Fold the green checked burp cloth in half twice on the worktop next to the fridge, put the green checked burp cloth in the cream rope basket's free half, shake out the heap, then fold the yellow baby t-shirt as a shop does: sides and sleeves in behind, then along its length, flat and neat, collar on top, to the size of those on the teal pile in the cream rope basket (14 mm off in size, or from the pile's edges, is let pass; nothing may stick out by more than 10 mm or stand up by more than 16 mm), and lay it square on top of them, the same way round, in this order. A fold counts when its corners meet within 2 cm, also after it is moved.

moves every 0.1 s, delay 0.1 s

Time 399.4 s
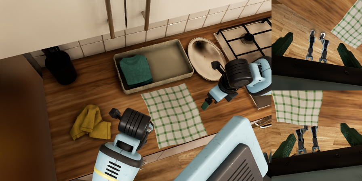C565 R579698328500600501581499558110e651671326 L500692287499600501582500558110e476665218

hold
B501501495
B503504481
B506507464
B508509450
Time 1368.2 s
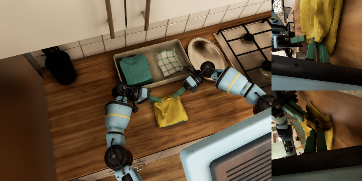C565 R549752354425544450533590529006e642714326 L532752350590544494457590508012e483727276

R499497499 L501498500
R499498499499500500503 L501497499
R499498499
L501499500
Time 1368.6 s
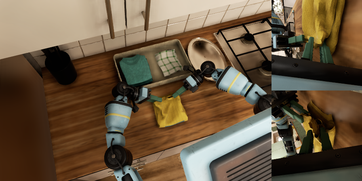C565 R549751354425544450533590529018e642713326 L533751350590544494457590508016e483726276

hold
R500500500500501500500 L500500501500499501503
R500500501501502500500e504493500 L500500501500498501500
R499500503501504500500e505491500 L499500502500497500500
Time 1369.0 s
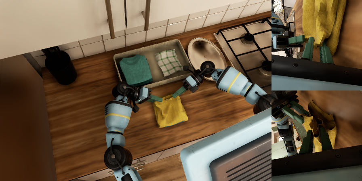C565 R548751354425544450534590528018e642713326 L533751350590544494456590508017e483726276

R498499504500505500500e504491500 L499500504500495500500
R499500505500507499500e506491501 L499500505500493500500
R499499506501508499500e507488501 L499499505500492501500
R499499506501507500500e505488500 L498499506500492501500
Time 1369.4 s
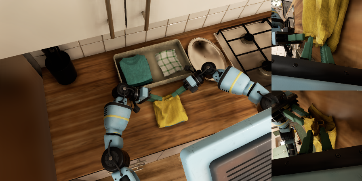C565 R548750356422544457536589526018e644709326 L533751351590544501456590505019e480727274

R498500506500507500500e503491500 L498499506500493501500
R498499507500507499500e505490498 L498499506500493501500
R499499506501507499500e505489499 L498500506500493501500
R499499506501507499500e503488499 L498499506500493501500
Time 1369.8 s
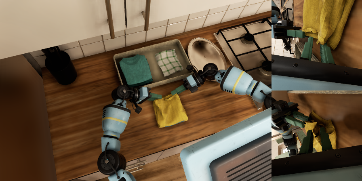C565 R547750358418545466540589522018e646704326 L532750354588546511454589499019e476727271

R500499506500507499500e503490499 L498499506500493501500
R500498506500506499500e502491499 L498498505500494501500
R500500505500504499500 L499500504500496501500
R499501503500503500500 L498500503500497500500
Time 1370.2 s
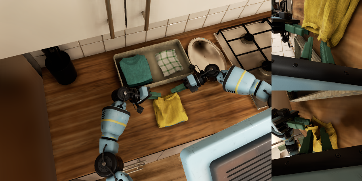C565 R547750361415546474543588519018e648700325 L531750356586547519453588495019e474727269

L499499502
hold
hold
hold
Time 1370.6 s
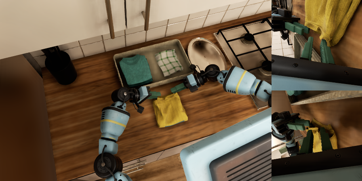C565 R547750362415547477543588518018e648699325 L531750357586547522453588493019e473727269

hold
R500497503500502499500 L498498503500498500500
R501495507501503499500e498491499 L495495505501497501500
R502491506501503499500e498488498 L494492503501497501500e498497499
R504489503500502499500e501486497 L494490501500498501500e495491496
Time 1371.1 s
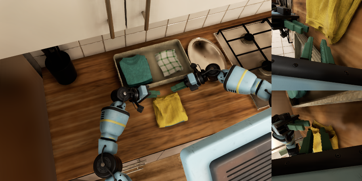C565 R547748364414548480545588517018e648698325 L529748359584548525453588493019e473726268

R506487502500502499500e502482496 L494488499500498501500
R507486502500502499500e502482496 L493485498500498501500
R506484502501502499500e502482496 L494484498499498501500
R506485501500501498500e501483495 L495485499499498502500
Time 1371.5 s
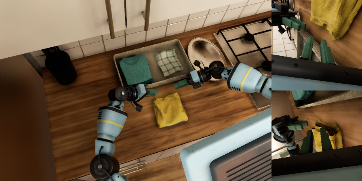C565 R549743364415549482546587516018e648690324 L527743358583549527452587491019e470722267

R505485501500501498500e499483495 L496485499
R504485500e500485495 L496486498500500501500
R503485499501500499500e497484495 L497485497500500501500
R503486498e497484494 L498486496499500502500
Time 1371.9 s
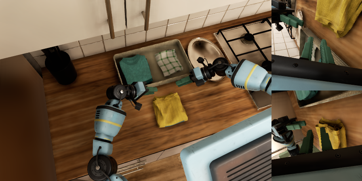C565 R551736365415551484549586515018e649683321 L525736357582551528450586490019e469718266

R503486497500500499500e498485494 L499486496
R503488497500500498500 L500488497
R501491498 L500491498500500501500
R500494499 L499494498
